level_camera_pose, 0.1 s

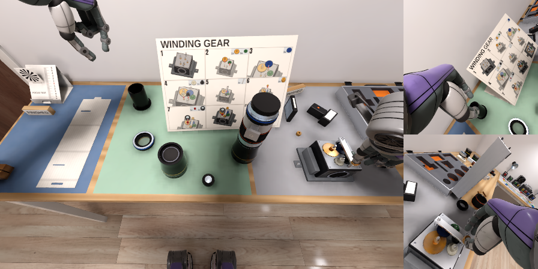R 414 402 184, 0 100 0, 100 0 9, 13, tips 13 36 122, 24 65 125, 6 64 125, -10 40 65. L -220 201 343, 0 100 0, -50 0 -87, 11, tips 15 -28 124, 15 -65 126, 6 -44 74, -10 -40 66. Base. Head 0 57. Camera 524, 0 84 54, 100 0 0
R603601296500600500600500509013t500500500i500500500m500500500r500500500 L445550336500600500450500413011t500500500i500500500m500500500r500500500 B500500500 E500500

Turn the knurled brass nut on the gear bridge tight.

R603602296500600500582500557027t505485503 L445550336500600500450500413012t500501500
